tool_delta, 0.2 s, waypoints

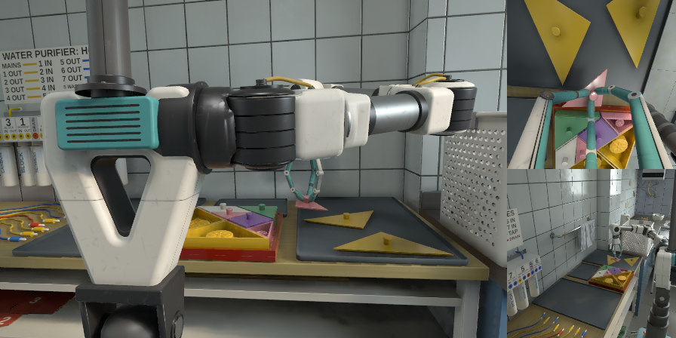R 144 218 865, 0 100 -8, -53 -7 -85, 12, tips 0 -10 198, 13 7 199, -12 6 199. Base. Camera 324, -1 15 99, 100 4 0

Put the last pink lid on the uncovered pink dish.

R476567500491500540488t500511496i480489492m520492492 B500500500
